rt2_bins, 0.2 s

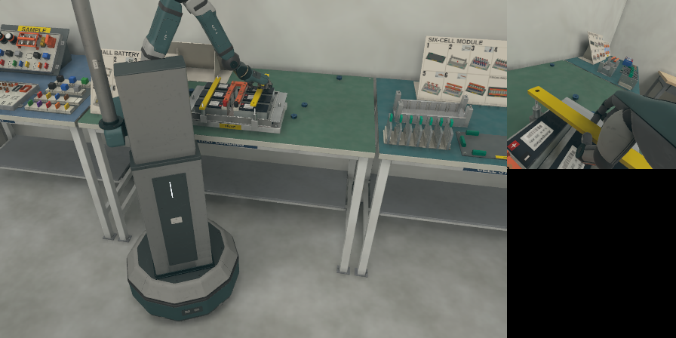R 159 -461 982, 37 -13 -92, -33 -94 1, 11, tips 19 28 107, 18 63 108, 6 45 63. Base. Camera -1535 9 1947, 76 -19 -63, -26 -97 -1

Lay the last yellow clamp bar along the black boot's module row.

0 128 128 127 127 130 130 255 128 128 128 128 128 128 128 128 128 128 128 128
